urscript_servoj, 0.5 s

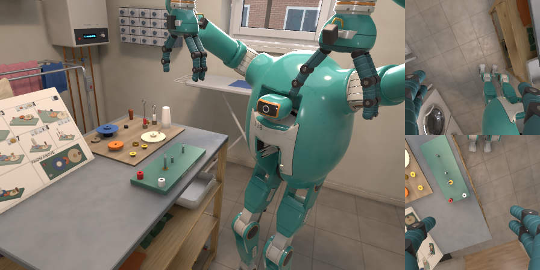R joints 122 44 -70 69 112 -111 -39, 478 -80 398, 0 0 -100, -11 99 0, 106, tips 0 -62 146, 12 61 147, -12 61 147. L joints 116 79 -66 96 118 -115 141, 396 280 403, 0 0 -100, 0 -100 0, 126, tips 0 75 145, 12 -74 147, -12 -74 147. Torso joints 480. Base. Camera 899 482 540, -61 -67 -42, -76 65 5
servoj([2.1260, 0.7599, -1.2286, 1.2001, 1.9591, -1.9323, -0.6779]) # right
rq_move(40) # right
set_thumb([0.000, -0.062, 0.146]) # right
set_index([0.012, 0.061, 0.147]) # right
set_middle([-0.012, 0.061, 0.147]) # right
servoj([2.0203, 1.3758, -1.1520, 1.6694, 2.0671, -2.0061, 2.4556]) # left
rq_move(0) # left
set_thumb([0.000, 0.075, 0.145]) # left
set_index([0.012, -0.074, 0.147]) # left
set_middle([-0.012, -0.074, 0.147]) # left
set_torso([0.480])
set_base([0.000, 0.000, 0.0000])

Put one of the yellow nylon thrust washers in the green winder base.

servoj([2.0834, 1.0596, -1.3610, 1.3518, 1.9885, -1.8633, -1.1683]) # right
rq_move(109) # right
set_thumb([0.000, -0.049, 0.146]) # right
set_index([0.012, 0.039, 0.140]) # right
set_middle([-0.012, 0.039, 0.140]) # right
set_base([0.000, 0.000, 0.0001])
